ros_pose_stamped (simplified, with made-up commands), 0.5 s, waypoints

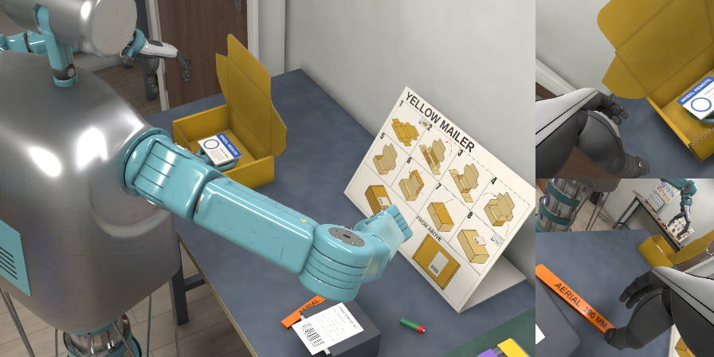R 342 -394 66, 3 1 -100, 16 99 1, 47, tips 15 15 124, 21 78 126, 4 77 125. L 526 256 154, 7 -10 -99, -92 37 -11, 71, tips 15 -4 124, 22 -90 126, 4 -89 125. Base. Camera -536 -921 1214, 58 47 -66, 63 -78 0
right_pose: {position: {x: 0.3422, y: -0.3940, z: 0.0657}, orientation: {x: 0.082, y: 0.996, z: 0.004, w: 0.014}}
right_gripper: {position: 0.0468}
right_thumb: {thumb_x: 0.0153, thumb_y: 0.0155, thumb_z: 0.1243}
right_index: {index_x: 0.0209, index_y: 0.0779, index_z: 0.1255}
right_middle: {middle_x: 0.0040, middle_y: 0.0766, middle_z: 0.1252}
left_pose: {position: {x: 0.5257, y: 0.2558, z: 0.1542}, orientation: {x: -0.559, y: 0.827, z: -0.064, w: 0.001}}
left_gripper: {position: 0.0705}
left_thumb: {thumb_x: 0.0146, thumb_y: -0.0039, thumb_z: 0.1240}
left_index: {index_x: 0.0215, index_y: -0.0896, index_z: 0.1256}
left_middle: {middle_x: 0.0041, middle_y: -0.0894, middle_z: 0.1252}
base: {forward: 0.0000, left: 0.0000, turn_left: 0.000}

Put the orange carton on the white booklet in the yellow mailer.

right_pose: {position: {x: 0.3430, y: -0.3956, z: 0.0339}, orientation: {x: 0.083, y: 0.996, z: 0.003, w: 0.014}}
right_gripper: {position: 0.0306}
right_thumb: {thumb_x: 0.0153, thumb_y: 0.0229, thumb_z: 0.1243}
right_index: {index_x: 0.0208, index_y: 0.0677, index_z: 0.1255}
right_middle: {middle_x: 0.0040, middle_y: 0.0669, middle_z: 0.1252}
left_gripper: {position: 0.0702}
left_thumb: {thumb_x: 0.0147, thumb_y: -0.0039, thumb_z: 0.1239}
left_index: {index_x: 0.0220, index_y: -0.0903, index_z: 0.1256}
left_middle: {middle_x: 0.0039, middle_y: -0.0889, middle_z: 0.1252}
base: {forward: 0.0000, left: 0.0001, turn_left: 0.000}
